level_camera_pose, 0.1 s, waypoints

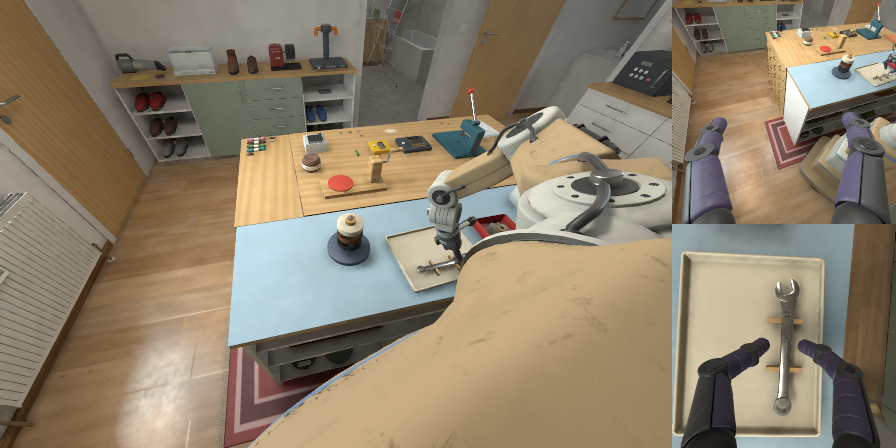R 385 651 470, 42 90 11, 28 -1 -96, 31, tips 0 -24 146, 0 24 147. L -546 239 -167, 13 51 85, 99 -8 -10, 126, tips 0 75 146, 0 -74 147. Base. Head -42 48. Camera 1584, 1 74 68, 100 -1 0
R596663368542590511528499404031t500500500i500500500 L364560208513551585599492490126t500500500i500500500 B500500500 E500500

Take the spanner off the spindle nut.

R597664366542590511528499404031 L363560208512551585599492491126 E504499
